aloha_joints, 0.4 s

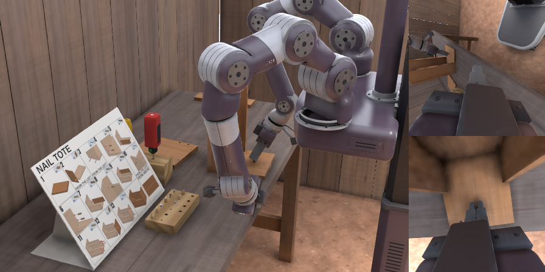R joints 9 55 52 100 -7 -52 -8, 337 -212 803, 43 3 -90, 7 -100 0, 6. L joints 53 50 41 102 45 38 77, 207 223 894, -1 -75 -67, 0 67 -75, 0. Torso joints 827. Base. Camera -126 1428 1663, 33 -84 -42, -93 -37 0
[0.929, 0.869, 0.724, 1.786, 0.794, 0.662, 1.352, 0.00, 0.166, 0.958, 0.905, 1.742, -0.127, -0.907, -0.137, 0.07, 0.827, 0.000, 0.000, 0.000]

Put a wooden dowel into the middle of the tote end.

[0.928, 0.866, 0.724, 1.788, 0.794, 0.662, 1.352, 0.00, 0.171, 0.963, 0.904, 1.737, -0.135, -0.898, -0.136, 0.23, 0.826, 0.000, 0.000, 0.000]
